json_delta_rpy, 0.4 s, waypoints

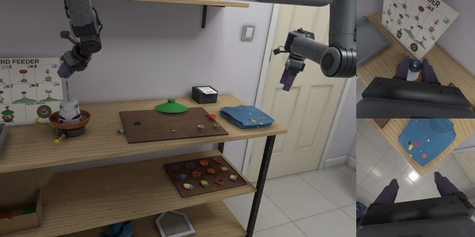R 248 -309 232, 9 13 -99, 88 -48 2, 94. L 393 633 263, 55 48 -68, 66 -75 0, 34. Base. Camera -780 553 576, 86 -30 -40, -30 -95 7

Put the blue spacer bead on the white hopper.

{"right": {"position": {"x": 0.1, "y": 0.0, "z": 0.0}}, "left": {"position": {"x": 0.3, "y": 0.0, "z": -7.0}, "rotation": {"roll": 0.0, "pitch": 0.0, "yaw": -0.1}, "grip": 0.00}}
